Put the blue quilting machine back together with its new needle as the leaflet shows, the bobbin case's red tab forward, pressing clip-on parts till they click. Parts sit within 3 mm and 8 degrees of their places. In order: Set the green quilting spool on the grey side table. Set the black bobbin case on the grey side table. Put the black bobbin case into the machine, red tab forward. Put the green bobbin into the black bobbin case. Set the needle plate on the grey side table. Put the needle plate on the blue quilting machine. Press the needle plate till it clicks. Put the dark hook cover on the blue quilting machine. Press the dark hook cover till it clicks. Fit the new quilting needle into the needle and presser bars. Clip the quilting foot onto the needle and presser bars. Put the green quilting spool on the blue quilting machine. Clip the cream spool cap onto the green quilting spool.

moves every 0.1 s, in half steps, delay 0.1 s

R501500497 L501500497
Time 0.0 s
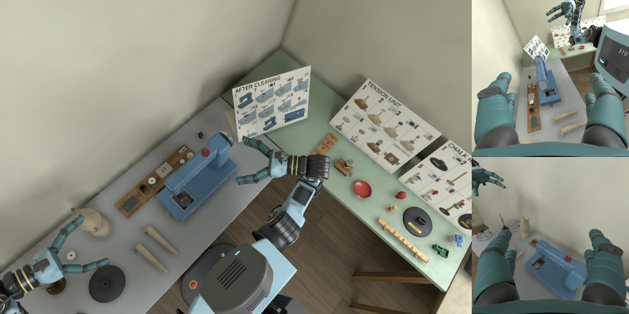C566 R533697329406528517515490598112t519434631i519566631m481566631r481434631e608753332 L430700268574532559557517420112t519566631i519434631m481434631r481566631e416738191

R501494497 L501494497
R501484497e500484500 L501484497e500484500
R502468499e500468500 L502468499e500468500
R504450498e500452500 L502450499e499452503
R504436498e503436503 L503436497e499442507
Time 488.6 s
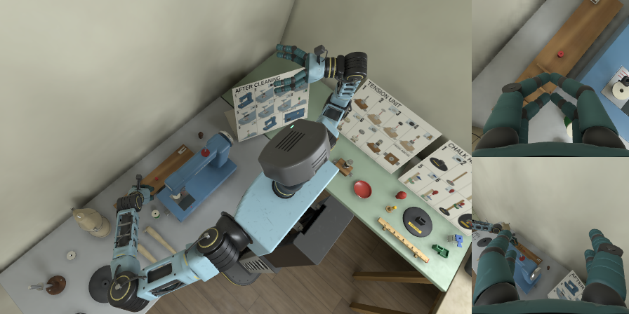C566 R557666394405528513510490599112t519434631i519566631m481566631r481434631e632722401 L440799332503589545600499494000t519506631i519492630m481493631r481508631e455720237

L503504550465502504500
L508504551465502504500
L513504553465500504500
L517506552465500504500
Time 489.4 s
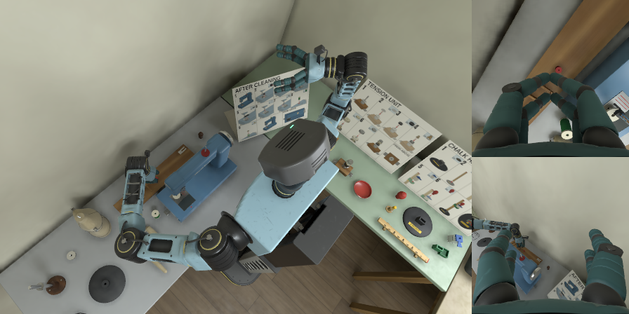C566 R558666395405528513510490599112t519434631i519566631m481566631r481434631e632722401 L443801348502600508600499493000t519506631i519492630m481493631r481508631e453727268

L525502540472498505500
L524504531477500503500
L519502527482500503500
L513502516
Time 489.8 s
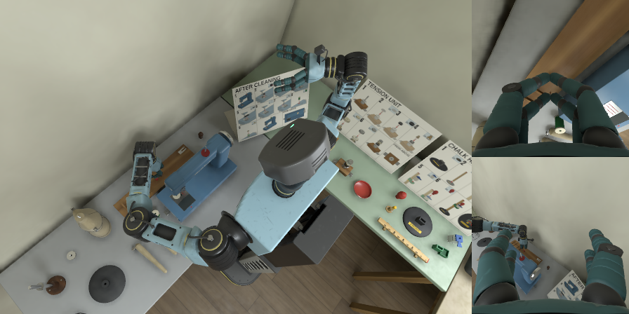C566 R558666395405528513510490599112t519434631i519566631m481566631r481434631e632722401 L447802354500600491600500494000t519506631i519492630m481493631r481508631e458728286

L507500508494500500500
hold
hold
hold
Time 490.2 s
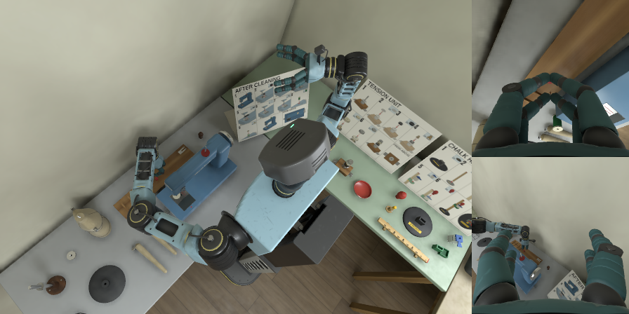C566 R558666395405528513510490599112t519434631i519566631m481566631r481434631e632722401 L448802355500599488600500494000t519506631i519492630m481493631r481508631e459728289

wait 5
Lt500499499
hold
L498502496
L498506496501500502500t500498499i500503499
L498508494
L498508494
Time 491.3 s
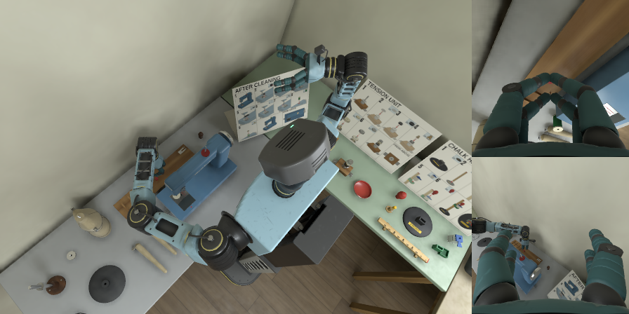C566 R558666395405528513510490599112t519434631i519566631m481566631r481434631e632722401 L448803355499599488600500494000t519506630i519493630m481493631r481508631e459728289

L498508496
hold
L501504497
hold
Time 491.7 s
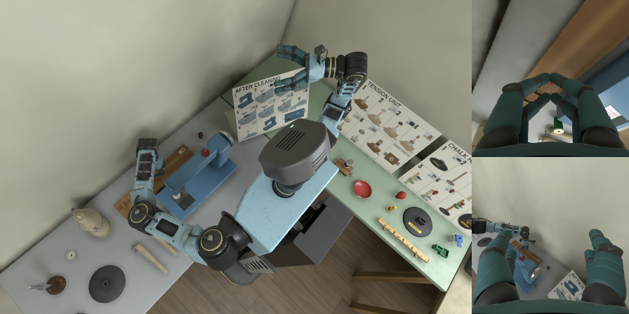C566 R558666395405528513510490599112t519434631i519566631m481566631r481434631e632722401 L448804355499599488600500494000t519506630i519493630m481493631r481508631e459728289

hold
hold
Li500504499
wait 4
L501500497
hold
L501504497
L501504497
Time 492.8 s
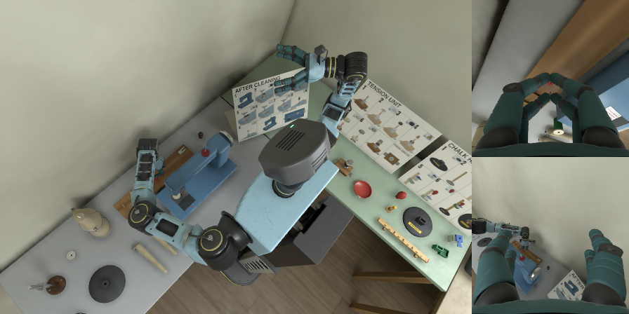C566 R558666395405528513510490599112t519434631i519566631m481566631r481434631e632722401 L448805355499599488600501494000t519506630i519493630m481493631r481508631e459729289

L501506497
L501506497
L499506498
L499506498
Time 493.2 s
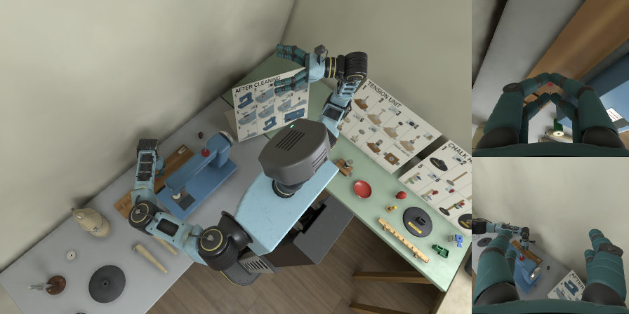C566 R558666395405528513510490599112t519434631i519566631m481566631r481434631e632722401 L448806355499599488600500494000t519506630i519493630m481493631r481508631e460729289

hold
L501502497
hold
hold
hold
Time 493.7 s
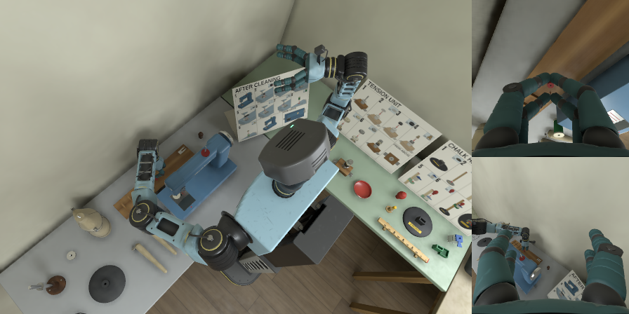C566 R558666395405528513510490599112t519434631i519566631m481566631r481434631e632722401 L448807355499599488600501494000t519506630i519493630m481493631r481508631e460729289

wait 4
L501502497i500503498
Le498494505
L501504497
L499504498i500503499
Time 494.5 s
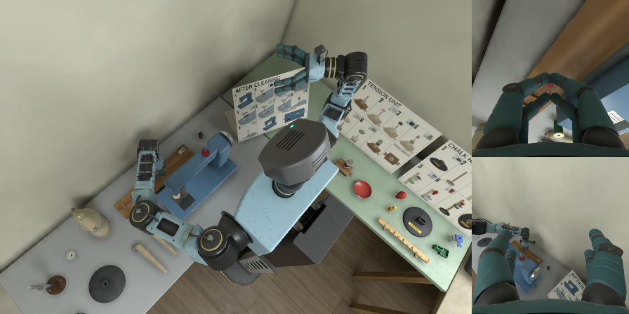C566 R558666395405528513510490599112t519434631i519566631m481566631r481434631e632722401 L448807355499599488600500494000t519506630i519493630m481493631r481508631e460729289

L498506496
hold
L500504496
hold
